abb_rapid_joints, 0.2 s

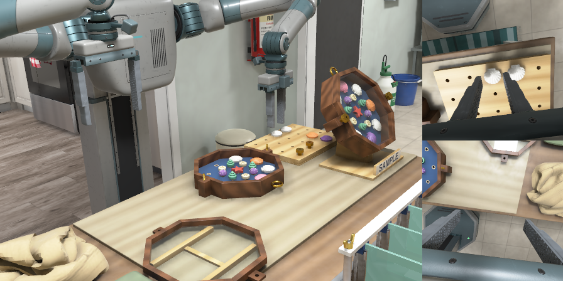R joints 112 69 -93 122 -74 100 -126, 463 -380 266, 0 0 -100, 0 -100 0, 128. L joints 108 50 -123 132 -95 68 80, 453 250 74, 0 0 -100, 0 100 0, 42. Torso joints 654. Base. Camera 1359 -962 566, -67 66 -34, 72 69 -5
T_ROB_R: MoveAbsJ [111.9,69.0,-93.1,121.9,-74.1,100.5,-125.9], vmax, fine, tool0;
T_ROB_R: g_MoveTo 128.0;
T_ROB_L: MoveAbsJ [107.8,49.9,-123.3,131.6,-94.8,67.8,79.6], vmax, fine, tool0;
T_ROB_L: g_MoveTo 42.3;
Set_torso [654.0];
Set_base [0.0,0.0,0.0];

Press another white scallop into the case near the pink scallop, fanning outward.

T_ROB_R: MoveAbsJ [111.9,69.1,-93.1,121.9,-74.1,100.5,-125.8], vmax, fine, tool0;
T_ROB_L: MoveAbsJ [107.1,50.1,-122.8,131.5,-95.2,68.3,79.6], vmax, fine, tool0;
Set_base [0.1,-0.1,0.0];
